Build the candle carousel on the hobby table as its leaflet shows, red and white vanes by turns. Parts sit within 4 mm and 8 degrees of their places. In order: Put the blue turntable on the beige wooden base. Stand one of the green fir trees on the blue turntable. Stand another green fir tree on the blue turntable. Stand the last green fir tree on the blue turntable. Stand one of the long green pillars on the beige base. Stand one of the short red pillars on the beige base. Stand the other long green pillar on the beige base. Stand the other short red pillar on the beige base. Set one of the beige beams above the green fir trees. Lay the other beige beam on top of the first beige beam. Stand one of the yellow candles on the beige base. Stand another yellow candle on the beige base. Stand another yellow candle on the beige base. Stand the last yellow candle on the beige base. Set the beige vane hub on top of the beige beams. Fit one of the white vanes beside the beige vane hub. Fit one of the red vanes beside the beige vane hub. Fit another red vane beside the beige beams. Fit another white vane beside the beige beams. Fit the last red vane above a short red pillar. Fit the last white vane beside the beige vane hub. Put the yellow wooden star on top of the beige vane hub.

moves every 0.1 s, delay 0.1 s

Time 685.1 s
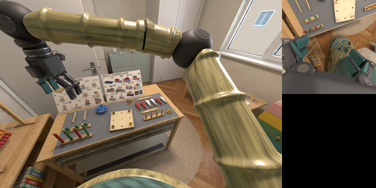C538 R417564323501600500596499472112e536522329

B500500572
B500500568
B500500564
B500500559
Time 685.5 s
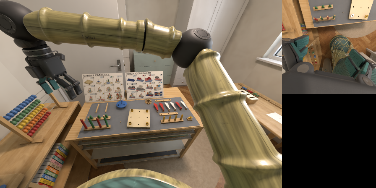C538 R417564323501600500596499472112e536522329

R501500500 B500500553
B500500546
B500500540
B500500533
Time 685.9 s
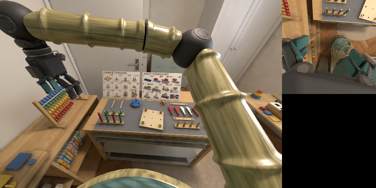C538 R418564323501600500596499472112e537522329

B500500526
R501499501 B500500518
B500500511
hold
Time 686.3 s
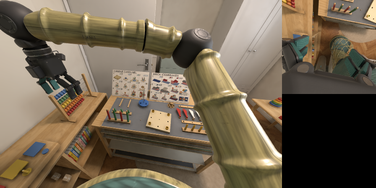C538 R418564324501600500596499472112e537522329

hold
hold
R503494503e504488494
R508489509e510478489
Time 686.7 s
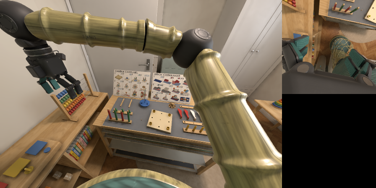C538 R418563324501600500596499472112e537522329

R517493519e518487495
R526503529500501500500
R532512538
R534516540500501500460
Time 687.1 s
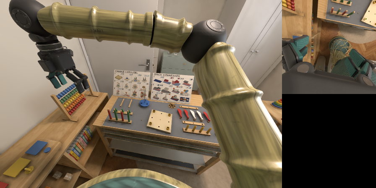C538 R425562332501600500596499472112e544518328

R534518538500501500460
R534519537500502500460
R534520539500502500460
R534520540501502500469
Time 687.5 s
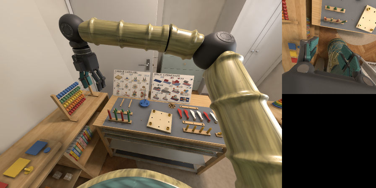C538 R439570349500600499595500470067e558526331

R534520539
R534519538501502500500
R534520538500502500500
R534520539500502499500
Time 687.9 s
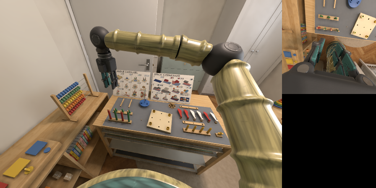C538 R454578366500600500595500467036e570533333

R534521539500502499500
R533520539501502500500
R534520538501502500500
R534519539501503500500
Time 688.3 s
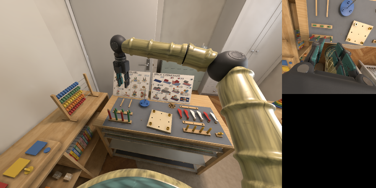C538 R469588383500600499594500465036e579540334

R534520539
R534520538500502500500
R534520538
R533521538501502500500
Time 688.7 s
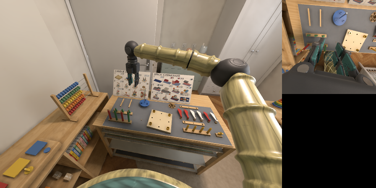C538 R482595398500600499593500462036e585546335

R532522538
R532524537501502499500
R529527534
R525527530501501500500
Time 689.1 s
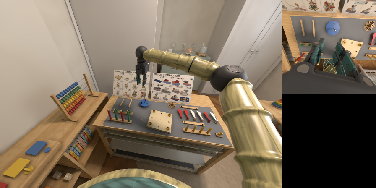C538 R496605415500600499592500460036e588553336

R519527522
R513524514
R505519507
R501513502
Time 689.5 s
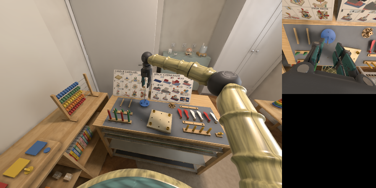C538 R507618427500600500591500458036e588561337

R499507500
hold
hold
hold
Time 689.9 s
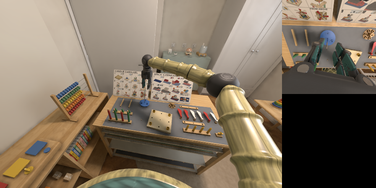C538 R507622427500600500591500458036e588562338

hold
R499502500
R498505500500500500486
R497509500
R497513500
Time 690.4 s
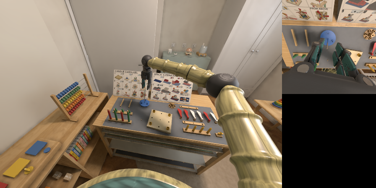C538 R507623427500600500591500458033e588563338

R498519500
R499523500
R500521500e501516502
R500517500e500513502
